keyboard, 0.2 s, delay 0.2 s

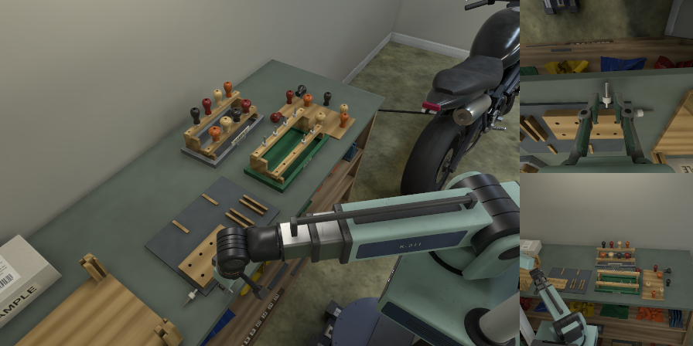R -90 826 356, -13 99 9, -59 0 -81, 24. Base. Camera 1732, -1 74 68, 100 1 0

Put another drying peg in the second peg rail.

> f8
